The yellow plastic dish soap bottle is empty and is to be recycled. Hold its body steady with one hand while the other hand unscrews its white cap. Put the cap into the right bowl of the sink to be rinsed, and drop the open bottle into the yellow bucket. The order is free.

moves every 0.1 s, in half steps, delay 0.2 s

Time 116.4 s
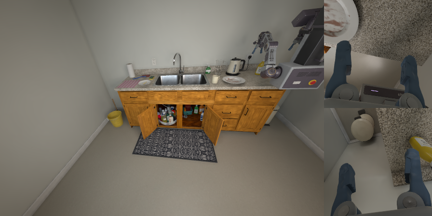C536 R879582593500600500401500517072e869557528 L788585609500600500599500483072e768558547

hold
R500496500 L500496500
R500484500e500484500 L500484500e500484500
R500466500e500466500 L500466500e500466500
R500448500e501452502 L500446500e501452502
R500436500e501450504 L500436500e501450504
R500436500e502450506 L500436500e502450506
R500442500e501450504 L500442500e501448502
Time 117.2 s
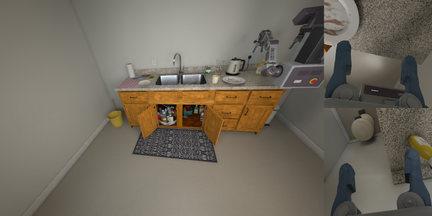C536 R879577593500600500401500517072e869553529 L788580609500600500599500483072e768554547

R500446500e499448503 L500446500e501448502
R500448500e500448500 L500448500e500448500
R500448500e500448500 L500448500e500448500
R500450500e500446500 L500450500e500446500
R500460500e498442494 L500460500e499442496
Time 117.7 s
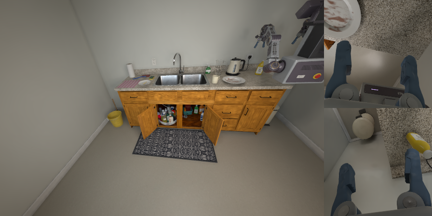C536 R879566593500600500401500517072e869542529 L788569609500600500599500483072e768543547

R500474500e498454494 L500474500e498454494
L500488500
R500496500
hold
hold
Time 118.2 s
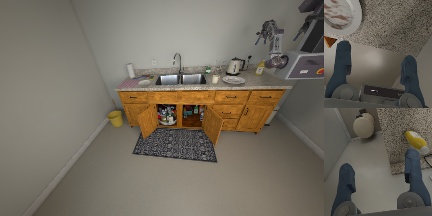C536 R879557593500600500401500517072e869533528 L788561609500600500599500483072e768534547

B504500500
L500500500 B515500500
B530500500
B541499499
B542499499
B532499500
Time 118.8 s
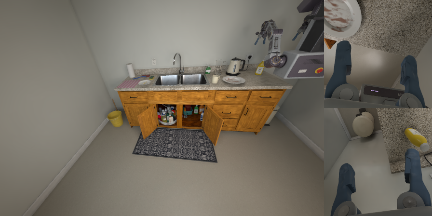C536 R880557596500600500401500517072e870532535 L789561613500600500599500483072e769533553

B515500500
hold
hold
hold
hold
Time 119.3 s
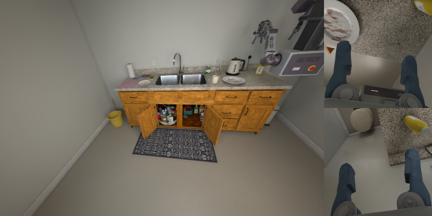C536 R883557612500600500402500517072e873532548 L792561629500600500598500483072e772534566

hold
hold
R497510502503508505500 L500502500500508500500
R493524504507516510500 L500504500500520500500
R487550509514534522500 L500508500500538500500
R482574512519550533500 L500510500500558500500
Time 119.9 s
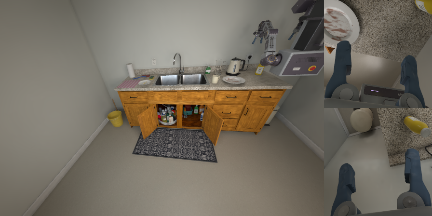C536 R883558612500600500402500518072e873532547 L792561628500600500598500482072e772533566

R475594514521564543500 L500514500500576500500
R470606517521572551500 L500516500500588500500
R468610516518574557500 L500516500500594500500
R466612517517574563500 L500516500500596500500
R468612516513572568500 L500518500500596500500
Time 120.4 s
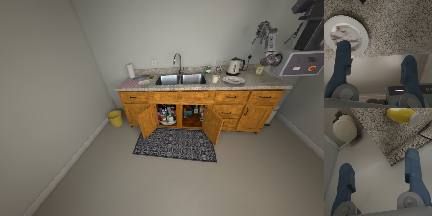C536 R880571614482597513413478545072e883529539 L792563628500600500586500450072e770533566

R468612516509570573500 L500518500500596500500
R469610518503566577500 L500518500499596498500
R469610518499562582500 L500518500499598498500
R470610517494556585500 L500518500500598500500
R472610516491552589500 L500518500500596500500
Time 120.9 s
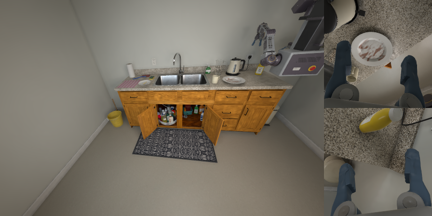C536 R872596618452578540469442575072e909542535 L792566628500600500528500404072e767534568

R475610516488546591500 L500518500500596500500
R477612515486542593500 L500518500500596500500
R477612515483536595500 L500518500500598500500
R479612516481530596500 L498518501500596500500
R480608513481522591500 L498518501500590500500
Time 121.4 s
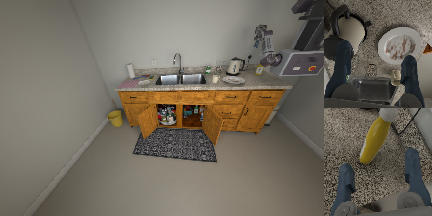C536 R866619622431545557532449580072e923567538 L792570628500600500460500408072e765537571

R483600511484516585500 L500514500500580500500
R486580504487510568500 L500512500500562500500
R489558502491506549500 L500508500500544500500
R496534501494504528500
Le501498497
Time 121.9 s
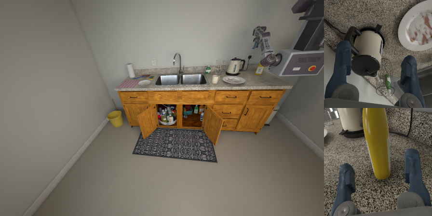C536 R862638625424511564563487577072e919597546 L792573628500600501417500445072e764540575

R500506500
hold
hold
hold
R491500508
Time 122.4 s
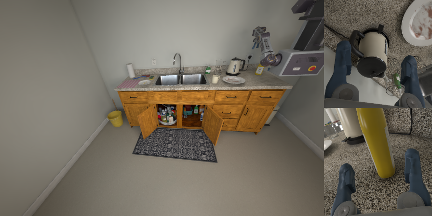C536 R861643625425500566566500575072e917604546 L792574628500600501410500457072e764540575

R480500518
R461500535501500502500
R448500548
R436500556
R433498558
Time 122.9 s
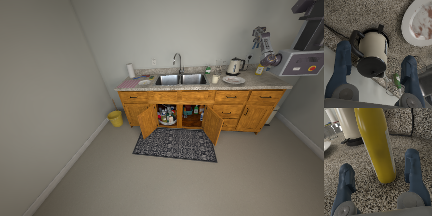C536 R857643629425500566566500575072e915605548 L792574628500600501410500457072e764540575

R439500552
R447500547
R461500535
R475500524
R486500512
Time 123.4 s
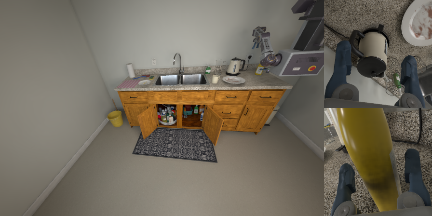C536 R845643639424499565565500576072e904609557 L792574628500600501410500457072e764540575

hold
hold
R498500501500500500470
R500500500
hold
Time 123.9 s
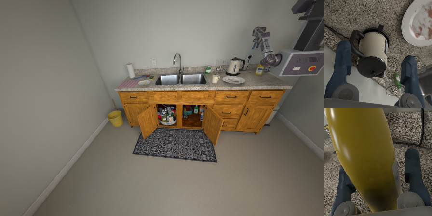C536 R842643642425499566566500575072e900610559 L792574628500600501410500457072e764540575

hold
hold
hold
hold
R500500500500500500492
